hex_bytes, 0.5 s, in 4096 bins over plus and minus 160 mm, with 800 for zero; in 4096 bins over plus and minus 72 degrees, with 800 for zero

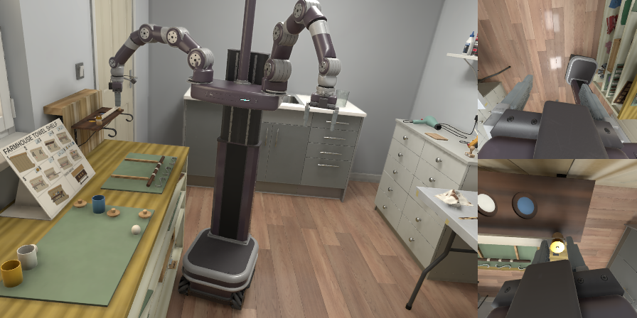R -636 480 1902, 0 100 0, -26 0 97, 36. L 348 334 1289, 0 100 0, -97 0 25, 94. Base. Camera 739, 4 37 93, 99 -10 0

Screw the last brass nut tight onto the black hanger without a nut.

7FD7FE7FA80A8081729E4800800800800800800000800800800
